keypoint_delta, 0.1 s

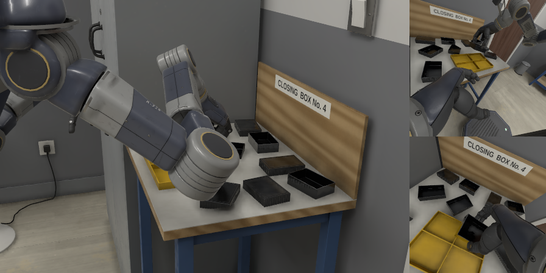R -1 418 1060, -22 94 26, 94 13 33, 58, tips 16 10 124, 23 83 125, 7 83 125, -10 42 56, -22 41 51. L -302 430 1145, 2 61 -79, -100 -1 -3, 77, tips 15 -1 124, 24 -92 125, 6 -92 125, -10 -40 66, -21 -39 60. Base. Camera 514, 0 37 93, 100 -1 0

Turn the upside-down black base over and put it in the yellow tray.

R474508517552521460526505448t500515499i500493500m500493498r500500500l500500499 L495500499493503503502502499t500501500i500500500m500500500r500500499l500500500 B500500500
